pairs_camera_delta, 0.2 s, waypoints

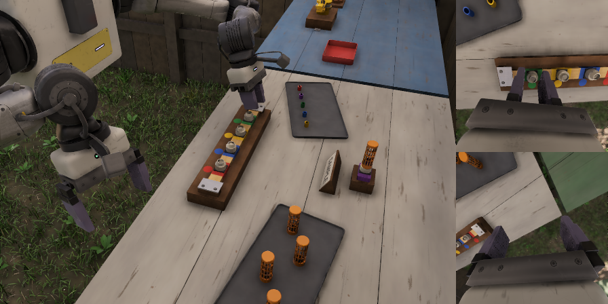R -172 73 583, 23 87 44, -66 47 -58, 94. L 68 -131 999, 27 84 47, -52 54 -66, 27. Camera 628, 0 -78 -63

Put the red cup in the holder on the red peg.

R: position x=+0 y=+0 z=+0 | L: position x=+51 y=-57 z=+39 rotation rx=-0.1 ry=-5.7 rz=-4.7 grip=+2
